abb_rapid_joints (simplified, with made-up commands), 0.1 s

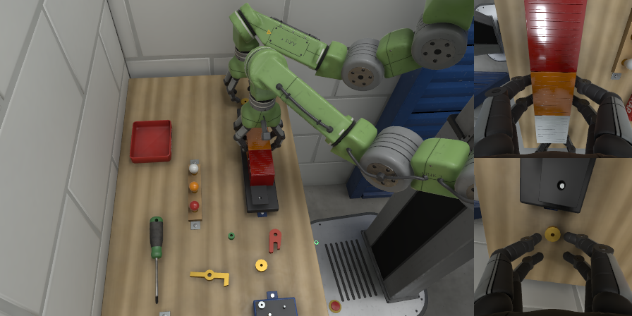R joints 31 -12 46 69 134 128 96, 418 -404 33, 0 0 -100, 99 11 0, 34, tips 18 -25 146, 18 25 147, -18 25 147, -18 -25 147. L joints -48 19 28 60 129 135 -8, 423 -175 91, 0 0 -100, 100 -9 0, 52, tips 18 34 146, 18 -34 146, -18 -34 146, -18 34 146. Torso joints 804. Base. Camera 582 393 881, -10 -55 -83, -99 16 2
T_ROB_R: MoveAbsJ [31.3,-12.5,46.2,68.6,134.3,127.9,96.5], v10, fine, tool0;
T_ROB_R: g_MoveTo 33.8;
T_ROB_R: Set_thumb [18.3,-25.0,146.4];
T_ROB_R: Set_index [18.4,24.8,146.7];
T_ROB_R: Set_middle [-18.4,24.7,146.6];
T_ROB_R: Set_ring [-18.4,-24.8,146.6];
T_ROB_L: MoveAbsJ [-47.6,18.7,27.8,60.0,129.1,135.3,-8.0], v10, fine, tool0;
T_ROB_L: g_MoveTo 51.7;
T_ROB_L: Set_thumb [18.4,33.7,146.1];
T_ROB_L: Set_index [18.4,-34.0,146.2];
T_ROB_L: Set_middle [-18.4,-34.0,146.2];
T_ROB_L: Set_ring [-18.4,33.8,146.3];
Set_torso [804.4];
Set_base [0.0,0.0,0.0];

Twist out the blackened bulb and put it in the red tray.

T_ROB_R: MoveAbsJ [30.2,-15.2,54.0,69.8,126.7,139.1,94.8], v400, fine, tool0;
T_ROB_R: Set_thumb [18.3,-24.8,146.4];
T_ROB_R: Set_index [18.4,25.4,146.7];
T_ROB_R: Set_middle [-18.4,24.5,146.7];
T_ROB_R: Set_ring [-18.4,-24.2,146.6];
T_ROB_L: MoveAbsJ [-46.9,16.4,34.6,59.7,123.0,143.6,-14.7], v300, fine, tool0;
T_ROB_L: g_MoveTo 37.0;
T_ROB_L: Set_thumb [18.4,12.5,139.8];
T_ROB_L: Set_index [18.4,-3.7,136.3];
T_ROB_L: Set_middle [-18.4,-2.1,136.3];
T_ROB_L: Set_ring [-18.4,3.6,136.4];
Set_base [-0.1,-0.1,0.0];
